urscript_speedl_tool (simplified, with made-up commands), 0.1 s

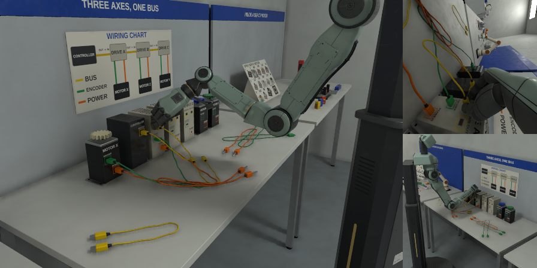R -173 374 1203, -61 73 32, -47 -1 -88, 1, tips 23 43 148, 23 72 151, 8 54 76, -13 52 67. Base. Camera 521, 0 32 95, 100 0 0

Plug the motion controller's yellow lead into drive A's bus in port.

speedl(in_tool([0.020, 0.009, -0.020, -0.02, -0.04, 0.13]), a=5)
rq_move(251)
set_thumb([0.000, 0.000, 0.000])
set_index([0.000, 0.000, 0.000])
set_middle([0.000, 0.000, 0.000])
set_ring([0.000, 0.000, 0.000])
set_base([0.000, 0.000, 0.00])
